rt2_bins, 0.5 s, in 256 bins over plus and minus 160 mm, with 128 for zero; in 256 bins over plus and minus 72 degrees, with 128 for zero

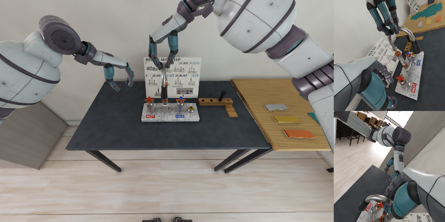R 659 15 1180, 1 2 -100, 1 100 2, 11, tips 21 41 153, 33 72 155, 9 72 154. L 645 211 1084, 0 0 -100, -71 70 0, 40, tips 21 -28 153, 34 -88 155, 9 -88 155. Base. Head 0 50. Camera 204 0 1412, 64 0 -77, 0 -100 0

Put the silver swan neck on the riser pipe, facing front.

0 128 128 123 128 128 128 255 128 128 128 128 128 128 128 128 128 128 128 128 128 128 128 169 128 128 128 128 128 128 128 128 128 128 128 128 128 128
